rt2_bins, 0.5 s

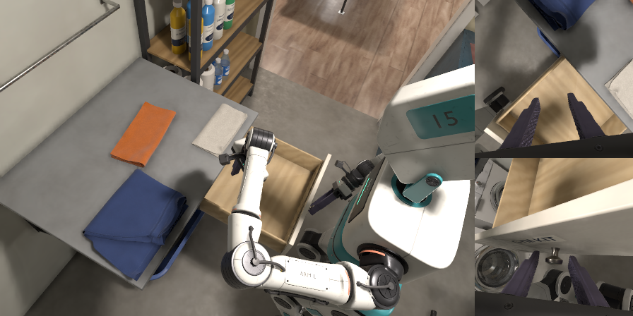R 214 -108 50, 36 68 -64, 6 -70 -71, 55. L 473 99 313, 12 -6 -99, 86 -50 13, 52. Base. Camera 303 584 1201, 21 -52 -83, -84 -53 12

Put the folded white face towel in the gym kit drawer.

0 114 108 145 124 148 123 146 128 128 128 128 128 128 151 128 128 128
